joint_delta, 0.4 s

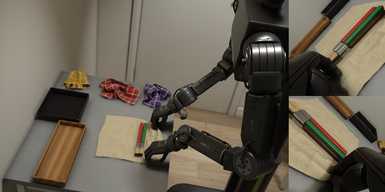R joints -9 18 -46 94 -26 -50 58, 328 -66 13, 0 1 -100, 100 8 0, 0, tips 13 42 101, 19 48 107, 3 45 106, -11 39 102, -23 41 92. L joints -13 26 -45 98 -28 -47 64, 315 118 14, 4 1 -100, -100 6 -4, 36, tips 12 -15 104, 18 -63 105, 3 -63 105, -11 -64 102, -24 -66 92. Torso joints 913. Base. Camera 336 1093 1111, 5 -78 -63, -98 -15 11

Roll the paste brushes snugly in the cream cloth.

R501499500499500500500500t503519489i497481492m501491496r500500500l500500500 L502496501487496509504499t500500500i500500500m500500500r500500500l500500500 B500500500
